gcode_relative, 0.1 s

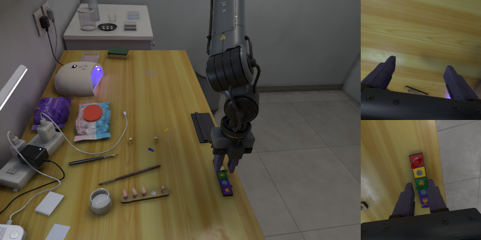R 296 -192 42, 0 0 -100, -100 4 0, 28. L 434 167 116, 12 0 -99, 0 100 0, 94. Base. Camera 512 207 540, -16 -76 -63, -99 16 7

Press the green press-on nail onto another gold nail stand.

T1 G91 G1 X0.0 Y0.0 Z0.0 A0.0 B0.0 C0.0 S32.9
